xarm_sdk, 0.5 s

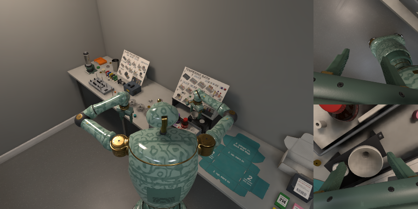R 553 -291 934, 0 0 -100, 89 46 0, 88. L 399 249 1028, -1 -1 -100, -40 -92 1, 68. Base. Camera -565 47 2008, 76 -1 -65, -1 -100 0
right.set_servo_cartesian([553.1, -290.6, 933.7, -179.8, 0.0, 117.5])
right.set_gripper_position(680)
left.set_servo_cartesian([398.5, 249.3, 1028.2, 179.3, 0.1, -23.7])
left.set_gripper_position(527)
base.move(0.0, 0.0, 0.0)

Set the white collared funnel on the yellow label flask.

right.set_servo_cartesian([553.3, -290.3, 931.4, -179.9, 0.1, 117.5])
right.set_gripper_position(494)
left.set_servo_cartesian([398.5, 249.4, 1028.1, 179.3, 0.1, -23.7])
base.move(0.1, 0.1, 0.0)
